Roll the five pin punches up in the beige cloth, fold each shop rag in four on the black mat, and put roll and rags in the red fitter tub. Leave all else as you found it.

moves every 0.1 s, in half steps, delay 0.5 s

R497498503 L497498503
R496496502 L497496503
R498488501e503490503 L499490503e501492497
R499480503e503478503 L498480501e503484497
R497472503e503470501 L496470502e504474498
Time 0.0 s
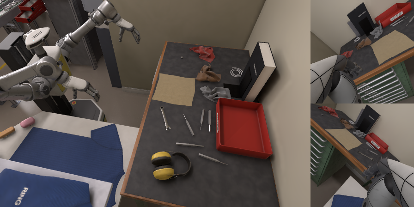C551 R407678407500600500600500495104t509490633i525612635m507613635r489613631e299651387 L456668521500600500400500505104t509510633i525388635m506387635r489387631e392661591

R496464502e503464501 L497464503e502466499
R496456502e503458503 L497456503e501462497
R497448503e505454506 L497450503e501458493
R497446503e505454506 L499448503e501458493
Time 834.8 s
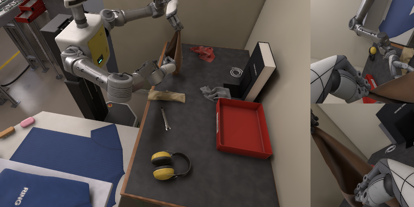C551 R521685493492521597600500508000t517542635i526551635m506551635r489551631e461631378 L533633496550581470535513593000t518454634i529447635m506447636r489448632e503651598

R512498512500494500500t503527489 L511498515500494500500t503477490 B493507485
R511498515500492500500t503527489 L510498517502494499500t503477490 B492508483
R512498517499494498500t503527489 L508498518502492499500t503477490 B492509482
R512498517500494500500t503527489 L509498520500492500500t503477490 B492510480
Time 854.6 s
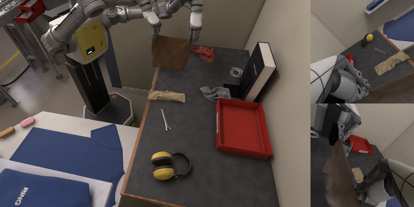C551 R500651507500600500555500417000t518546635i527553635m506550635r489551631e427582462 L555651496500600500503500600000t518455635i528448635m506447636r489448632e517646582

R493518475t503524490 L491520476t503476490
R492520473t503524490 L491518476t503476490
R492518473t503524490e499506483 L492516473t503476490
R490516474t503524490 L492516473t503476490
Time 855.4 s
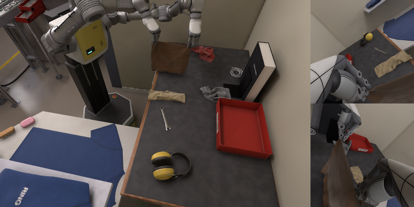C551 R499659499500600500555500417000t518546635i527553635m506550635r489551631e427584454 L553658488500600500503500600000t518455635i528448635m506447636r489448632e517651577

R490514469t503524490 L491512471t503476490
R489512470t503524490 L491512471t503476490
R491510471t503524490 L490510469t503476490
R491510471t503524490 L489508470t503476490
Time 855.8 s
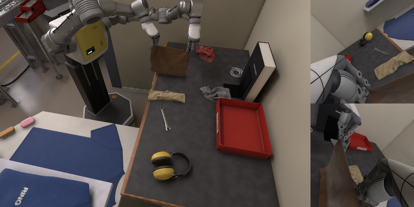C551 R498662493500600500555500417000t518546635i527553635m506550635r489551631e426585449 L552662482500600500503500600000t518455635i528448635m506447636r489448632e517653573

R490506467t503524490 L490508469t503476490
R490506467t503524490 L490506467t503476490
R489506466t503524490 L489504466t503476490
R489504466t503524490 L491502467t503476490
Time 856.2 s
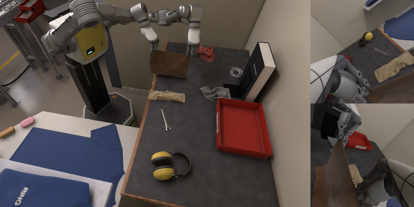C551 R497666487500600500556500417000t518546635i527553635m506550635r489551631e425587444 L551666476500600500503500600000t518455635i528448635m506447636r489448632e517654569

R490504467t503524490e490502478 L490504467t503476490
R490506469t503524490 L490506469t503476490
R491506471t503524490 L491508471t503476490
R492508473t503524490 L493508475t503476490
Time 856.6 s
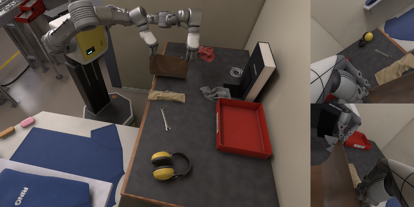C551 R495668480500600500555500417000t518546635i527553635m506550635r489551631e422588438 L549668469500600500503500600000t518455635i528448635m506447636r489448632e517655563

R491514476t503524490 L491512476t503476490
R492518477t503524490 L492516477t503476490
R492522482t503524490 L494522481t503476490
R493526484t503524490 L493526484t503476490
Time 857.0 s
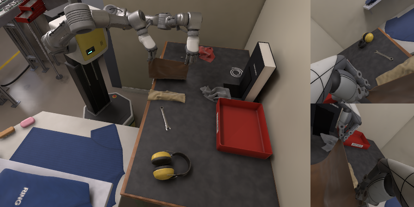C551 R494669473500600500555500417000t518546635i527553635m506550635r489551631e420588433 L548669462500600500503500600000t518455635i528448635m506447636r489448632e516655557

R493528484t503524490 L493528484t503476490
R494530481t503524490 L494528483t503476490
R494528481t503524490 L494528483t503476490
R493528484t503524490 L492528482t503476490
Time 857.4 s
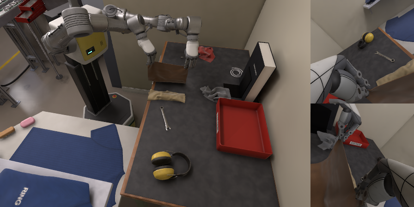C551 R493673468500600500555500417000t518546635i527553635m506550635r489551631e419590429 L547673457500600500503500600000t518455635i528448635m506447636r489448632e515657554

R493526484t503524490 L492526482t503476490e496506486
R493526484t503524490e502514490 L493526484t503476490e496508486
R493526484t503524490 L493524485t503476490
R493526484t503524490 L493526485t503476490
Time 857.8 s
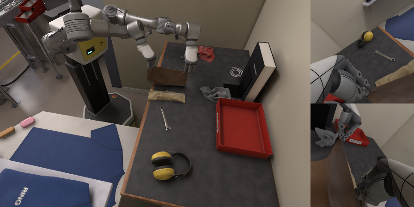C551 R492679464500600500555500417000t518546635i527553635m506550635r489551631e419594426 L547679453500600500503500600000t518455635i528448635m506447636r489448632e514660551

R494522487t503524490 L496522486t503476490
R495518489t503524490 L495518489t503476490
R495514494t503524490 L495512494t503476490
R496508495t503524490 L496508495t503476490
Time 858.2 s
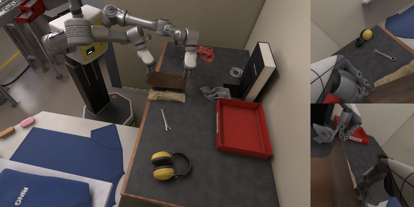C551 R491686460500600500555500417000t518546635i527553635m506550635r489551631e420597423 L545686449500600500503500600000t518455635i528448635m506447636r489448632e514663549

Rt503524490 Lt503476490
R497500499t503524490 Lt503476490
Rt503524490 Lt503476490
Rt503524490 Lt503476490
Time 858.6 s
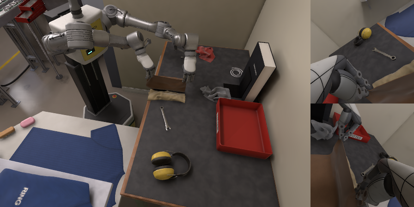C551 R491691457500600500555500417000t518546635i527553635m506550635r489551631e420600421 L545691446500600500503500600000t518455635i528448635m506447636r489448632e513665548

Rt503524490 Lt503476490
Rt503524490 Lt503476490
Rt503524490 Lt503476490
R496498500t503524490 Lt503476490
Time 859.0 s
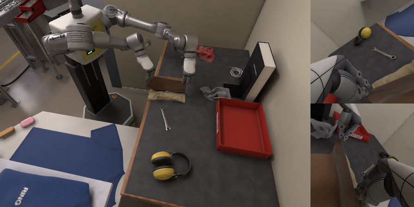C551 R491692457500600500555500417000t518546635i527553635m506550635r489551631e420600421 L545691446500600500503500600000t518455635i528448635m506447636r489448632e513665547

Rt503524490 Lt503476490
Rt503524490 Lt503476490
Rt503524490 Lt503476490
Rt503524490 Lt503476490
Rt503524490 Lt503476490
Rt503524490 Lt503476490
Rt503524490 Lt503476490
Rt503524490 Lt503476490
Rt503524490 Lt503476490
Rt503524490 Lt503476490
Rt503524490 Lt503476490
R497498503t503524490 L497500503t503476490
R497498508497500499500t503524490 L498500510497500499500t503476490
R498498514497500497500t503524490 L499498516496500500500t503476490
R500500520497500497500t503524490 L501498522494500501500t503476490
R500502524494500496500t503524490 L502502528492500502500t503476490
R499504527494500496500t503524490 L501504530491500500500t503476490
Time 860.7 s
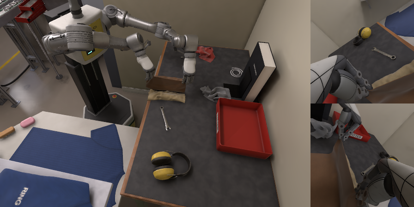C551 R491692457500600500555500417000t518546635i527553635m506550635r489551631e420600421 L545692446500600500503500600000t518455635i528448635m506447636r489448632e513665548

R500506529494500496500t503524490 L502506532491500500500t503476490
R500506529494500496500t503524490 L503506530491500500500t503476490
R501508526493500494500t503524490 L503510530492500502500t503476490
R501510526493500494500t503524490e524506533 L502510528490500502500t503476490
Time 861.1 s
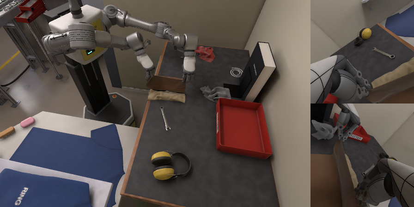C551 R491692461502600497555496417000t518546635i527553635m506550635r489551631e423600425 L545692450500600496503504600000t518455635i528448635m506447636r489448632e514668554

R501512526493500494500t503524490 L504512527489500501500t503476490
R501514526493500494500t503524490 L504514529489500501500t503476490
R501518526493500494500t503524490 L501516526489500501500t503476489
R500520524491500495500t503524490 L503518525491500500500t503476489
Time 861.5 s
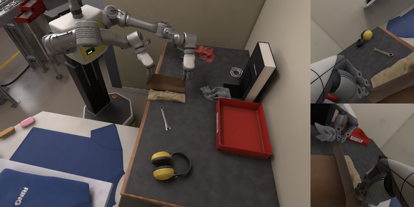C551 R492694467505600492555491417000t518546635i527553635m506550635r489551631e428601430 L547694457500599489503511599000t518455635i528448635m506448636r489448632e514673563

R500520524491500495500t503524490 L503520525491500500500t503476489
R500518524493500494500t503524490 L503520525489500501500t503476490
R499518522493500494500t503524490 L500520524489500501500t503476490
R499520522493500494500t503524490 L502520523489500501500t503476490
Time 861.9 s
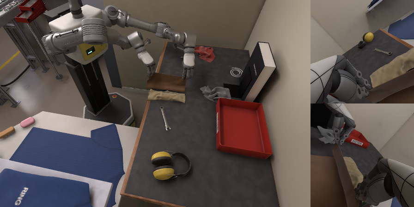C551 R493697472509599487555484418000t518546635i526553635m506550635r489551631e433603438 L548697462500598481502519598000t518455635i528448635m506448636r489448632e513678571

R499522522494498496500t503524490 L502520523491500500500t503476490
R501522522494500496500t503524490 L502520523491500500500t503476490
R500520520493500494500t503524490 L500522520489500501500t503476490
R498522521493500494500t503524489 L500524520489500501500t503476490
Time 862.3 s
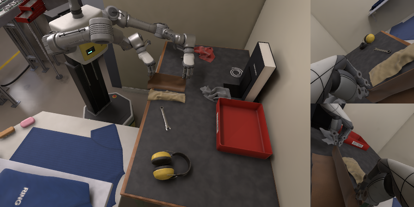C551 R494702478513597480553476419000t518546635i526553635m506550635r489551631e438607445 L549702468500596472502528596000t518455635i528448635m506448636r489448632e510684579

R498524519493500494500t503524489e517522536 L500524520491500500500t503476490
R499524518492500493500t503524489 L502524519491500500500t503476490
R500520513493498494500t503524490 L500522515491500500500t503476490
R498518510494500496500t503524490 L499520512491500500500t503476490
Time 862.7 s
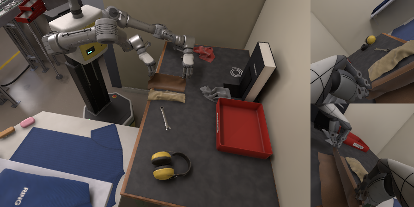C551 R495707482516596476553471420000t518546635i526553635m506550635r489551631e442612452 L550707472499594466502534594000t518455635i528448635m506448636r489448632e508689585

R497516508496500495500t503524490 L499514507494500501500t503476490
R496512506497500497500t503524490 L500510504496500500500t503476490
R496504502497500499500t503524490 L498504501t503476490
Rt503524490 Lt503476490
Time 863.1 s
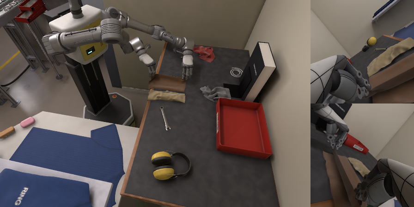C551 R496712486520593470552464422000t518546635i526552635m506550635r489551631e445616459 L550712476499591459502541591000t518455635i528448635m506448636r489448632e504694589

Rt503524490 Lt503476490
Rt503524490 Lt503476490
Rt503524490 Lt503476490
Rt503524490 Lt503476490
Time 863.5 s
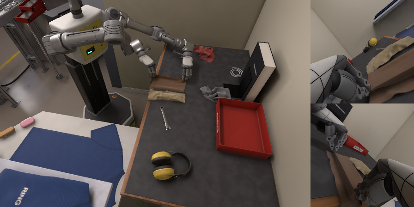C551 R496715487521592468551461423000t518546635i526552635m506550635r489551631e446619462 L551715477499590456502544590000t518455635i528448635m506448636r489448632e503696591

R496498502t502518492i496490496m500497498r500503500 L496498502t502481492i494509496m500505496r500498500
R495498504t501511496i497495498m500499499r500502500 L497498503t501489497i496504499m500502498
R494498505t500500499i498503500m501506500r500506500 L498498505t500500499i497496500m500495499r500494500
R493498503t500501500i499503501m500504501r500502500 L498496505t500499500m500498499r500498500
R493498503t500498500i499505500m501507501r500504500 L497496503t500501500i499495500m500495500r500495500
R494498505t500501499i500506500r500501500 L497496503t500498499i500493501m500498500r500499500
Rt500498499i500510500m500507500r500504500 L498498505t500501498i500491498m500496500r500495500
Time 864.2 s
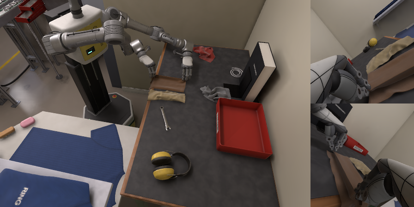C551 R496715487521592467551461423000t518545635i526553635m506551635r489553631e446619463 L551715478499590456502544590000t518455635i526447635m506447636r489447632e503696591

R495496504t500501499i500505498m499500500r500501500 L498498505t501497499i501489500m500501500r500500499
R495496504t500497500i500504499m500501500r500503500 L495496504t500502499i501488500m500498500r500497500
R493498503t499495500i500502499m500503500r500505500 L495496504t499505500i500495500m500495500r500495500
R493494503t499491500i500505500m500508499r500509500 L498492505t499509500i500498499m500491500r500491500
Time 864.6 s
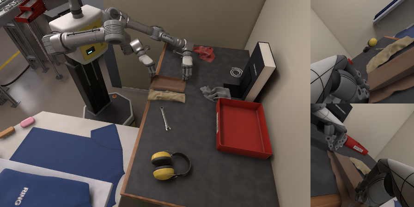C551 R495715488521592468551461423000t517543635i525557637m507558636r489557631e447619463 L551715479499590456502544590000t517458635i524445636m506442635r489443632e503696592

R496488506t498490500i500507500m500511500r500509500 L499488507t498511500i500497499m500489500r500491500
R496480506t499491500i500507500m500509500r500509500 L497482508t499509500i500495500m500491500r500491500
R493474508499500498500 L496476511500502500500
R491468509 L496468511
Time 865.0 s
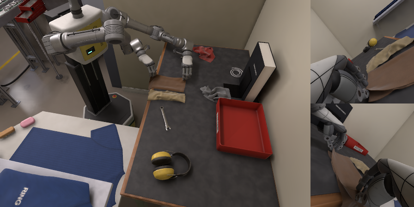C551 R494714489521592468551461423005t517541634i525563635m507560635r489560631e447619464 L551715480500590456502544590006t517459634i525432636m506440635r489439631e502696593

R490466507500500500500e494478501 L496464511500500500500
R487468501503498503500e490472492 L494464507500496500500
R485470496504494505500 L488466503500492500500
R483472486507488506500 L484468499500488500500
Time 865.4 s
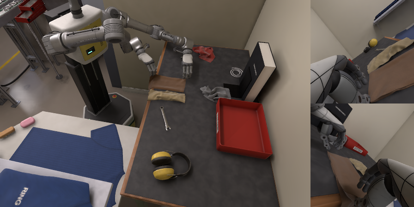C551 R494711490522592467551461423025t515530634i525571635m506571635r489571631e446617464 L551711482499590456503544590024t515470634i525429635m506429635r489429631e503695595

R482472480510486507500 L479468498500484500500
R480474472510484508500 L474470496500482500500
R478476466511482510500 L470472496500482500500
R478482466510484508500 L469476494500484500500
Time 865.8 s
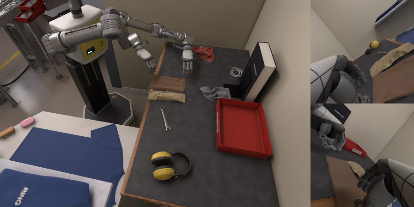C551 R492704491521593469553463424026t515530634i525572635m506572635r489572631e444611462 L550704484500590456500544590026t515470634i525429635m506428635r489428631e503692597

R479486468510488507500 L472480491500486500500e498502501
R484490474507492506500 L477484493500490500500
R488492479504494505500 L482488495500494500500
R492496488 L488492497500496500500
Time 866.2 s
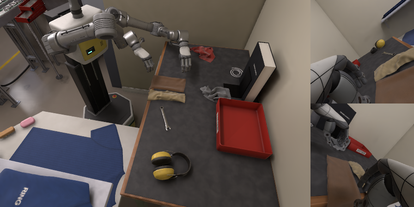C551 R488699486518596479564472429026t515530634i525572635m506572635r489572631e438604448 L546698483506590457488544589026t515470634i525429635m506428635r489428631e502692601

hold
R497498499500500500500
hold
hold
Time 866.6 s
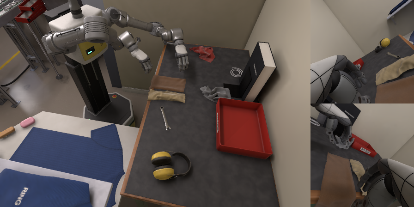C551 R484697480515598486571479433026t515530634i525572635m506572635r489572631e432602438 L541695482509590457481544588026t515470634i525429635m506428635r489428631e502693601

L497498499
hold
R497498499 L497498497
hold
hold
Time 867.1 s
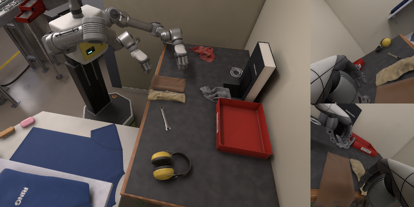C551 R484697480515598486571479433026t515530634i525572635m506572635r489572631e431602437 L541695482510590457480544588026t515470634i525429635m506428635r489428631e502693601

R494496487502498499500 L493498499499498498500t500502500i500498500m500499500r500499500
R491494476e485494476 L488498497497496499500t499505500i500495500m500495500r500495500
R488492464502498499500 L481498493497494499500t499508500i500492500m500492500r500492500
R487488453502496499500 L476498491497492499500t498510500i500490500m500489500r500489500
R486486440503494501500 L468498493497488499500t498511500i500489500m500489500r500489500
R484484432503494501500 L461500491497486499500t498511500i500488500m500489500r500489500
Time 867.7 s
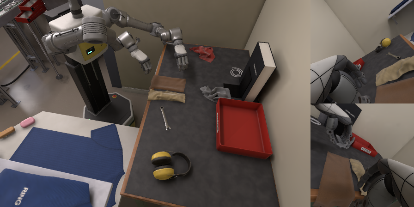C551 R484697480515598486571479433026t515530634i525572635m506572635r489572631e431602436 L541695481510590457480544588026t515470634i525429635m506428635r489428631e502693600

R484484432504494500500e441490439 L456500491497486499500t498511500i500488500m500489500r500489500
R483484433504494500500e438494442 L455498492497486497500t498511500i500489500m500489500r500489500
R484484437502494499500 L454498495497486497500t499509500i500492500m500491500r500491500
R483486439502494499500 L452500496495486498500
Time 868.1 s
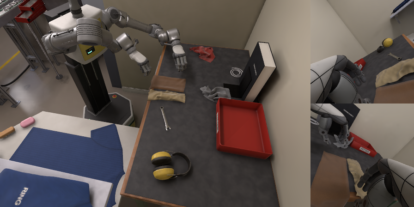C551 R483695471516598488573480434026t515530634i525572635m506572635r489572631e423600426 L537694480513589456476546586044t514479634i525419635m506419635r489418631e499698599

R484486441504494498500 L449500495495484498500
R488486444505492498500 L446500496494482496500
R489486443505490496500e434506456 L439502497494480496500
R491486442505490496500 L433508498493480494500
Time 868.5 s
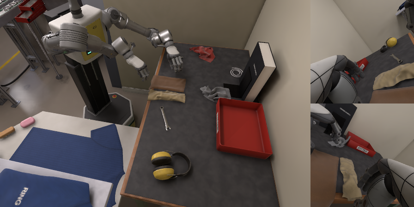C551 R480692456516598491576482437026t515530634i525572635m506572635r489572631e410598412 L529695479519588455467548581072t511493634i525405636m506405635r488404631e494707596

R498486442505490496500 L426514501492478493500
R503486444504490494500 L422518503492476493500
R504486446502490495500 L420520503491476491500
R505488449502490495500 L422524503491476489500
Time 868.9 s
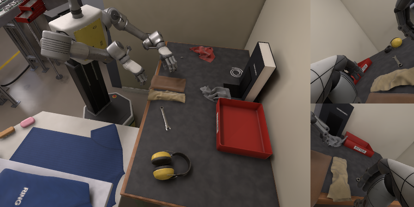C551 R477689444517598495579483441026t515530634i525572635m506572635r489572631e396600402 L518695478526585454458553574079t511496634i525402636m506401635r488401631e486718590

R507490457504490494500 L427528503488478488500
R508492465504492494500 L434530504488478488500e400544497
R508494474503494497500 L444532503489480485500
R509496481501494497500 L454534501487482482500
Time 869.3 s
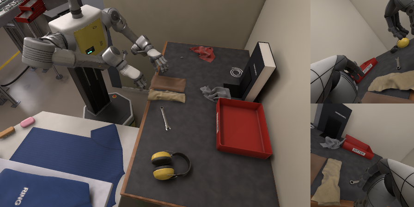C551 R478686432521598499583482447026t515530634i525572635m506572635r489572631e382602394 L503698478538580454449560562079t511496634i525402636m506401635r488401631e469733581

R509498485 L461540502486482480500
R507498490e503498501 L463544501486484480500
R506498495500498500500 L469548499486488480500e454506534
R505498496 L476550500487488477500e477500532
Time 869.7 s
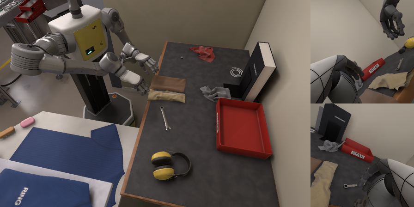C551 R480685422524597503586480453026t515530634i525572635m506572635r489572631e375605391 L489703479553572455445570546079t511497634i525402636m506401635r488401631e447743580

R504498498 L488554499488490475500
L503552497489492476500
L516548497489496481500
L525540497490496483500
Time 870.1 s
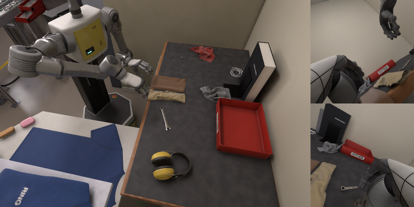C551 R481685419525597504587479455026t515530634i525572635m506572635r489572631e374605391 L481710480569558456451581531079t511497634i525402636m506401635r488401631e431746586

L525528497494496487500
L521520497496498491500
L511510499
L503502501
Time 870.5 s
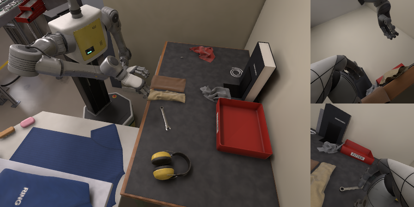C551 R482685418525597504587480455026t515530634i525572635m506572635r489572631e374605391 L480720479581540457464591519079t511497634i525402636m506401635r488401631e433745591

hold
hold
hold
hold
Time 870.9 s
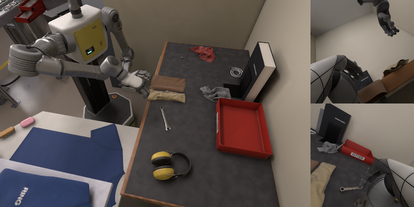C551 R482685418525597504587480455026t515530634i525572635m506572635r489572631e374605391 L485726478585530457473595513079t511497634i525402636m506401635r488401631e438744590

R500498504 L502500504
R501498506
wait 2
L499498503
L501498502
L509496496
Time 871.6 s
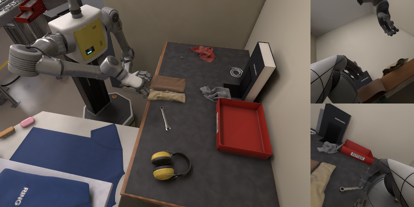C551 R482685419525597504587480455026t515530634i525572635m506572635r489572631e375605391 L486726478585531457472595514079t511497634i525402636m506401635r488401631e438744591

L517496490
L524496489
L525494493
L525492497
R499498503 L523494498
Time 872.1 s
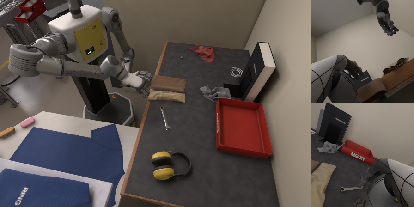C551 R482684419525597504587480455026t515530634i525572635m506572635r489572631e375605391 L487726478585531457472595514079t511497634i525402636m506401635r488401631e439744590

L520496500
L517496499
L514496498
L513494499
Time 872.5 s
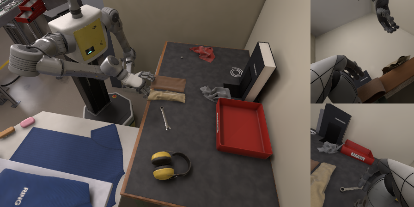C551 R482685419525597504587480455026t515530634i525572635m506572635r489572631e375605391 L492725476585531457472595514079t511497634i525402636m506401635r488401631e442743588

L507490501
L501488502
L499490503
L499494503
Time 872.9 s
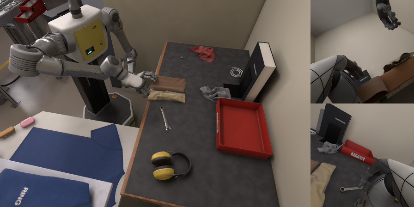C551 R482685419525597504587480455026t515530634i525572635m506572635r489572631e375605391 L496725475585531457472595514079t511497634i525402636m506401635r488401631e445743587

L495494502
L491492504
L489492505t500497500
L486492504
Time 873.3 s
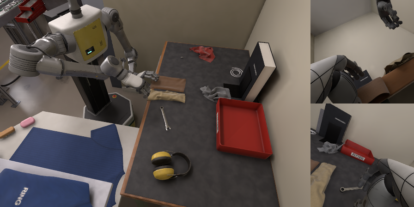C551 R482685419525597504587480455026t515530634i525572635m506572635r489572631e375605391 L497723475585531457472595514080t511498634i525402636m506401635r488401631e445743587

L486490504t501495501
L488490503
L488490503t500499500
L489488505t500501500
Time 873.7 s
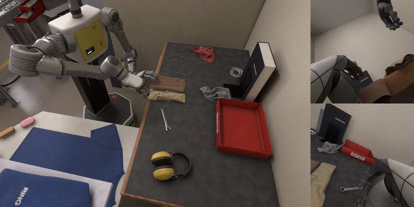C551 R482685419525597504587480455026t515530634i525572635m506572635r489572631e375605391 L496722475585531457472595514082t510500633i525402636m506401635r488401631e444743587

L491486504
L493486503
L493488503
L493488503
